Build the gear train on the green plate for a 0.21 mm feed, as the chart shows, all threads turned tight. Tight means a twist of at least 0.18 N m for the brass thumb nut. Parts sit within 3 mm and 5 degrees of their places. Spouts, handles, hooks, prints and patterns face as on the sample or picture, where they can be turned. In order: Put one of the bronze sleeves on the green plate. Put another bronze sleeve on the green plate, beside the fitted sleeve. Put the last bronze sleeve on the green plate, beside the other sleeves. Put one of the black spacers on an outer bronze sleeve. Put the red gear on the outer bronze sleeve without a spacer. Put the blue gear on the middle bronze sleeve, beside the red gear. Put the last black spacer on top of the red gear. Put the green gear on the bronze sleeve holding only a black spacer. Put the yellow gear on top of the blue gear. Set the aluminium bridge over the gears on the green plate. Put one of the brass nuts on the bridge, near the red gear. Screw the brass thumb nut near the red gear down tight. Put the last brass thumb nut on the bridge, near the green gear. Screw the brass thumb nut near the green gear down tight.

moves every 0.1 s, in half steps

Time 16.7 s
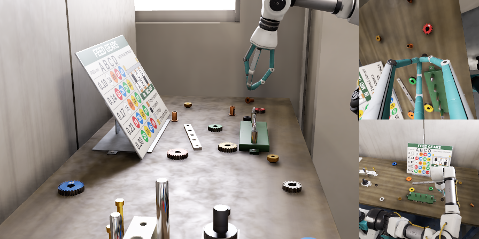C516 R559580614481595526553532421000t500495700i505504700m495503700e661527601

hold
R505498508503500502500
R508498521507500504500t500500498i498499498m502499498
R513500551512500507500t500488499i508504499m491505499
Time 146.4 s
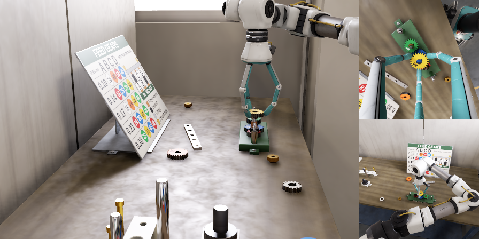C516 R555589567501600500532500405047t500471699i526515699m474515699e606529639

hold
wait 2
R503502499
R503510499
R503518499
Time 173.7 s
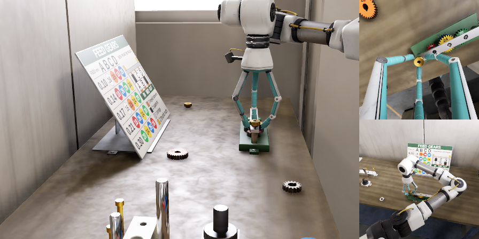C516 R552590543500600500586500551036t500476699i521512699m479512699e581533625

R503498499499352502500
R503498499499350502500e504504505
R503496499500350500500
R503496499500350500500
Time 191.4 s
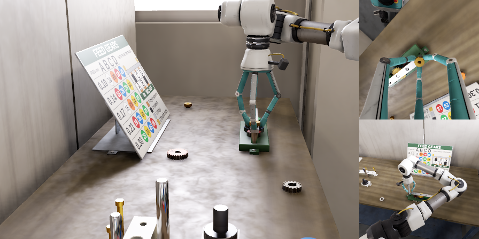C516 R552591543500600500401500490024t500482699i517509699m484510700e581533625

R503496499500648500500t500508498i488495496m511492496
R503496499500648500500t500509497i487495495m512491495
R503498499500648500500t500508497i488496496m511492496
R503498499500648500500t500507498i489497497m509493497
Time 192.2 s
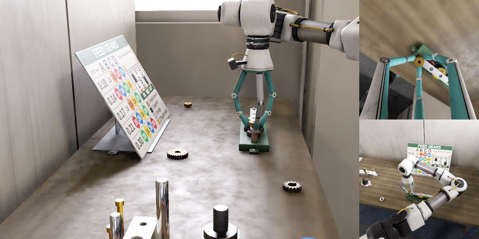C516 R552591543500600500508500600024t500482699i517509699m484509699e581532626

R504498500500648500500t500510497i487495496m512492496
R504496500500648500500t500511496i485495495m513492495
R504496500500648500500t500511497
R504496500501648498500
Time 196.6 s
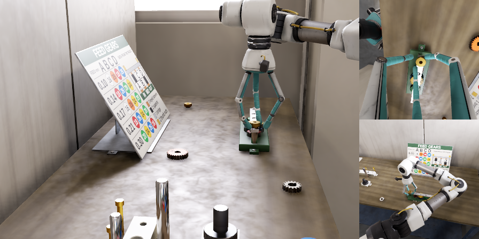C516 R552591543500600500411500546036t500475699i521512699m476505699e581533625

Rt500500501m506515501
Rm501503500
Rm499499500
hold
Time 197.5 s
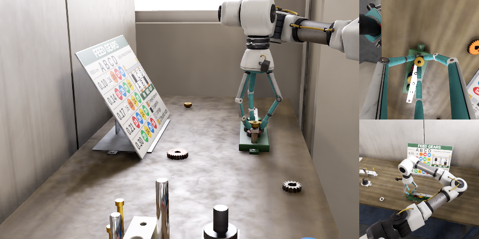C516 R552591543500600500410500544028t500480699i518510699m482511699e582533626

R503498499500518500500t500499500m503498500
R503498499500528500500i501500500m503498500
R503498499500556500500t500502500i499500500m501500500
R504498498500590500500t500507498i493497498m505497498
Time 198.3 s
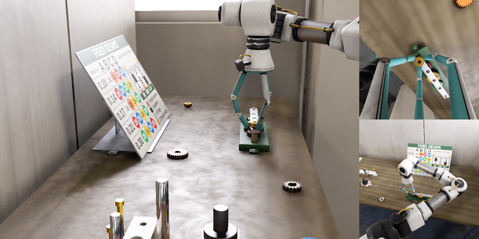C516 R552591543500600500479500598024t500482699i517509699m485510699e582532626

R503496499500638500500
R503498499500640500500m508494497
R503498499500640500500
R503498499500640500500e502502504
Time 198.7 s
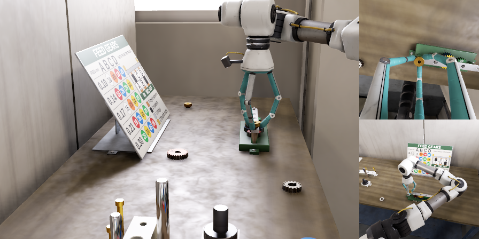C516 R552591543500600500558500582024t500482699i518506699m484510699e582532626

R504498500501640498500i486500497m509493497
R504498500501640498500t500509497i483505496m511492496
R507498500501624498500i480509496m514489495
R510496499500600500500m513489495
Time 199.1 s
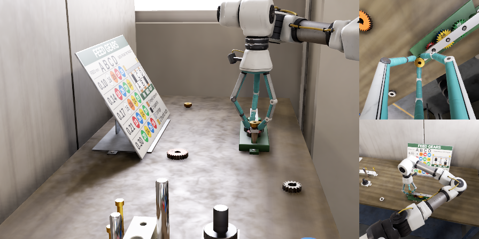C516 R551591544500600501599500514022t500484699i517501698m482509699e581533625

R508496498500566500500m515491495
Rm516492495
Rm517495495
R509496494498502499500
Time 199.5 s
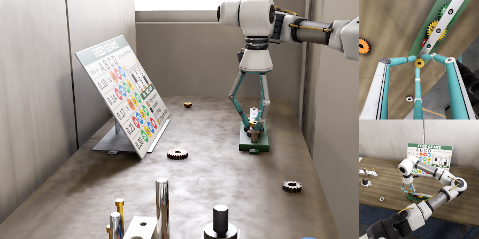C516 R551591544500600501599500485022t500484698i515505699m480506699e581533625

Rt500506498m519497495
hold
hold
R509496494500496500500t500503499i492501498m509499497
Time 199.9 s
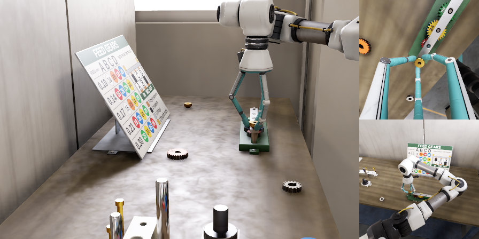C516 R551591544500600500599500484023t500484698i516505699m480507699e581532625

R509496494500492500500t500501500i499500500m499500500
R508496495500482500500t500499500i501501500
R508498495500470500500t500499500i501502500m498501500
R505498496500452500500t500499500i501503500m498502500
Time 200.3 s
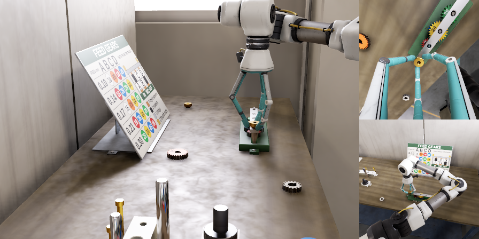C516 R552591544500600501600500495028t500481699i518506699m478507699e581533625

R505498496500442500500t500499499i501502500m497502500
R504498498500454500500t500496500i505505500m498503500
R504498498500474500500t500494500i505506500m501503500
Ri504506501m502503500
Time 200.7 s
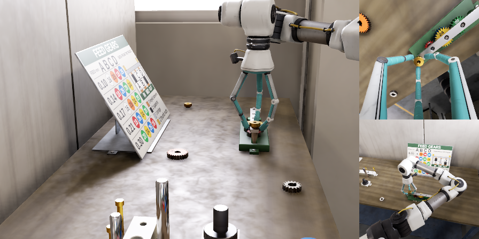C516 R552591543500600501598500520037t500475699i522511699m477511699e581533625

Rt500498500i502505501
Rm501501500
Rt500501500i500501500m502500500
Rt500504500i497498500m505498500
Ri497497500
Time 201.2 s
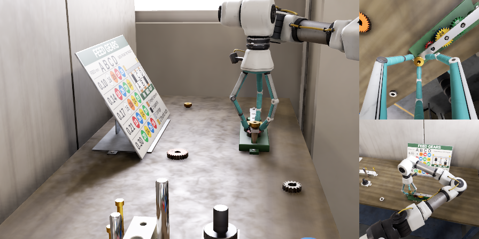C516 R552591543500600501598500520033t500477699i521513699m481511699e581533625

Rt500504500i497497500m504498500
Rt500504500i497498500m504498500
Ri497498500m504498500
Rt500499501i497498501m501500500
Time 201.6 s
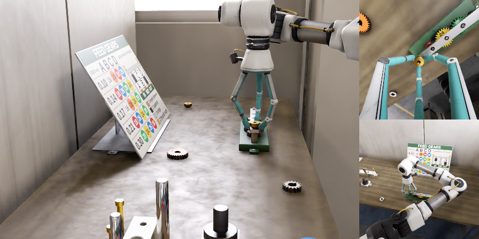C516 R552591543500600501598500520027t500479700i517510699m483510700e581533625

Rt500498500i497498500
Rt500499500i496498500m500500499
R503498499i495498500
Rt500511497i487493496m514492495
Rt500523492i473485488m529483488
Rt500528489i467481483m535480483
R503498499500502500500i467481483m535480483
R503498499500504500500i466481482
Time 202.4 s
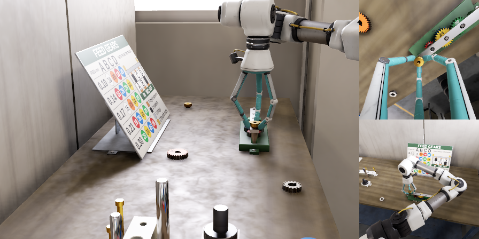C516 R552591543500600501598500520022t500482698i514508699m485509699e581533625

R504496498500516500500t500526490i466480482m536479482
R504496498500528500500t500527490i465480482m537478481
R504496498500536500500i464480482m537478481
R503496499500538500500t500528489i462481481m537477480
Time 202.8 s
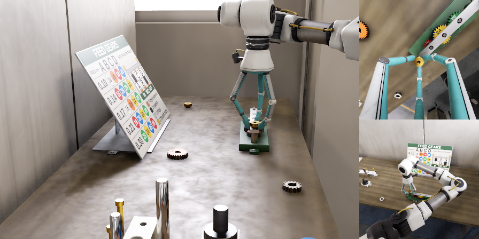C516 R552591543501600501600499507022t500482698i515507699m486510699e581533625

R503496499499528502500
hold
hold
Rt500528489i461481480m538476480
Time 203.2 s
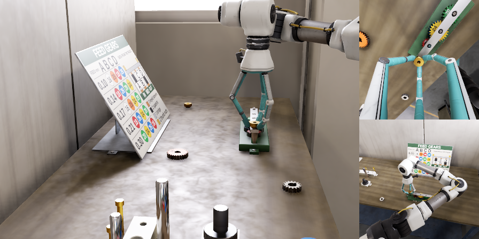C516 R552591543500600500600500494022t500482698i515508699m485510699e581532626

Rt500529489m539475479
R503496499500502500500
R503498499500510500500
R504498498500520500500
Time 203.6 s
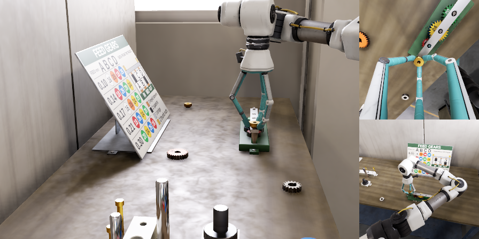C516 R552591543500600500600500493022t500482698i515508699m485509699e582532626

R504496498500526500500
R503496499500530500500i460481480
R503496499500530500500
R503496499502530501500
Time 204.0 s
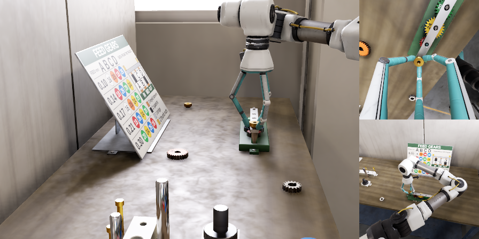C516 R552591543501600500597499477022t500482698i514508699m485509699e582532626

R504496498502520501500
hold
hold
R503496499
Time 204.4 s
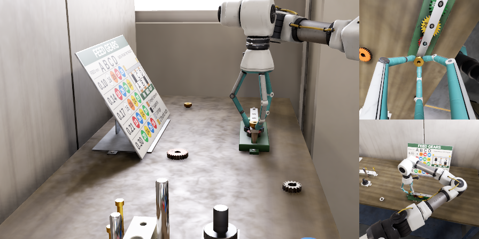C516 R552591543500600500595500468022t500482698i513510699m485509699e581532625

hold
R503496499500502500500
R503498499500510500500
R503496499500520500500
R503496499500528500500
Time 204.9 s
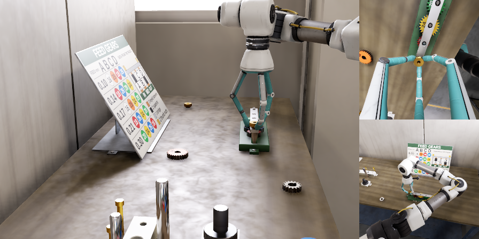C516 R552591543501600500592500462022t500482698i513509699m485509699e581532625

R503496499500532500500
R503496499500532500500i462479480m540476478
R503496499500530500500
R503496499500522500500
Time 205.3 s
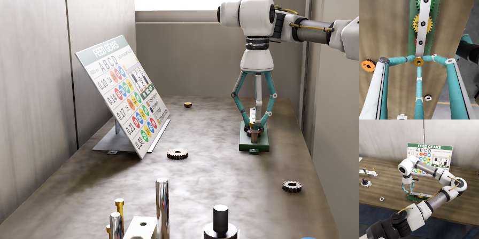C516 R552591543501600500584499445022t500482698i513509699m485509699e581532625

hold
hold
hold
R503496499502512501500
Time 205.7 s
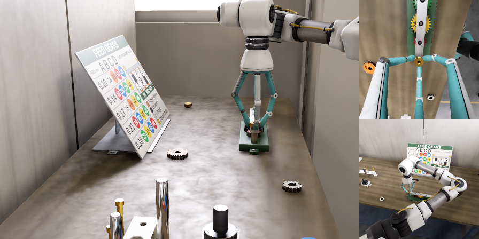C516 R552591543501600500582499443022t500482698i513509699m485509699e581532625

R503496499502522501500
R503496499502530501500
R503496499500532500500t500528489i462478480m540476478
R503496499500532500500
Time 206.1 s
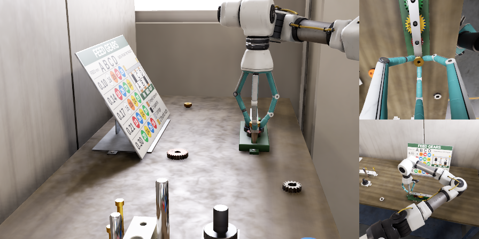C516 R552591543501600500571500429022t500482698i514509699m485510699e581532625

R503496499500532500500e504502505
R503496499500522500500
hold
hold
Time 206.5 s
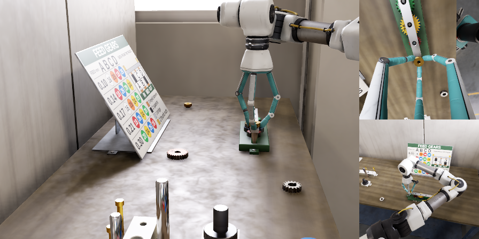C516 R552591543501600500562499421022t500482698i514509699m486510699e581533625

hold
R503496499500512500500
R503496499500522500500
R503496499500532500500
R503496499502534501500
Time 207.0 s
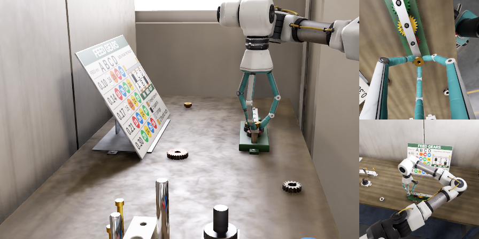C516 R552591543501600500554499416022t500482698i514509699m486510699e581533625

R503496499502534501500
R504496500502532501500
R504496500499522502500
hold
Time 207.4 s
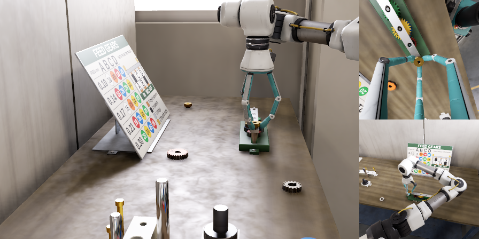C516 R552591543500600500537500407022t500482698i514509699m486510699e581533625

R504496500500504500500
hold
R503496499
hold
